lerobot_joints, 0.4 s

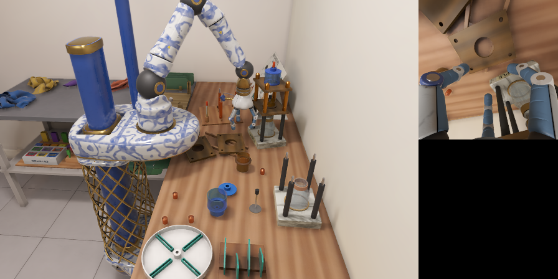R joints -51 33 -31 122 31 33 -48, 406 159 125, -1 0 -100, 71 71 0, 78, tips 0 -47 146, 41 23 147, -40 23 147. Torso joints 587. Base. Camera 368 -997 762, -8 84 -53, 100 9 -1
{"j1.pos": -50.6, "j2.pos": 33.0, "j3.pos": -30.7, "j4.pos": 122.3, "j5.pos": 31.3, "j6.pos": 32.9, "j7.pos": -48.1, "grip.pos": 55, "thumb_x.pos": 0.0, "thumb_y.pos": -46.8, "thumb_z.pos": 146.4, "index_x.pos": 40.5, "index_y.pos": 23.4, "index_z.pos": 146.5, "middle_x.pos": -40.4, "middle_y.pos": 23.3, "middle_z.pos": 146.7, "t1.pos": 587.1, "forward.pos": 0.0, "left.pos": 0.0, "turn_left.pos": 0.0}

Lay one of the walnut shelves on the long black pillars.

{"j1.pos": -52.1, "j2.pos": 37.4, "j3.pos": -23.1, "j4.pos": 121.5, "j5.pos": 33.4, "j6.pos": 27.5, "j7.pos": -56.3, "grip.pos": 55, "thumb_x.pos": 0.0, "thumb_y.pos": -47.1, "thumb_z.pos": 146.4, "index_x.pos": 40.9, "index_y.pos": 23.5, "index_z.pos": 146.6, "middle_x.pos": -40.5, "middle_y.pos": 23.6, "middle_z.pos": 146.7, "t1.pos": 586.5, "forward.pos": -0.1, "left.pos": -0.1, "turn_left.pos": 0.0}
